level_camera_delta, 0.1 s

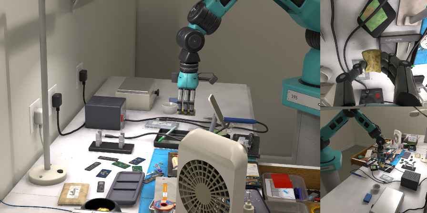R 105 519 1630, 0 100 0, -18 0 -98, 31, tips 0 -24 122, 19 22 123, 0 22 124, -19 22 123. Camera 1369, 1 30 95, 100 -3 0

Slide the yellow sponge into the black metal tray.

R489505480500500500498t500501500i500500500m500499500
